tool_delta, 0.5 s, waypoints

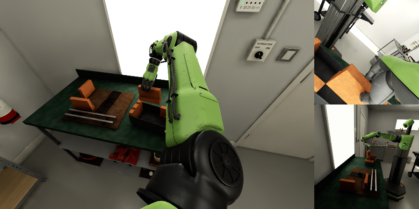R -43 438 574, -18 98 2, -31 -4 -95, 19, tips 15 32 124, 21 66 125, 4 66 125, -12 73 121. Base. Head -60 45. Camera 683, 0 70 71, 100 0 0

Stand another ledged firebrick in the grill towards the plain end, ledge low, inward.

R506498535500500500485t502530487i499481494m500489496r500500500 B500500500
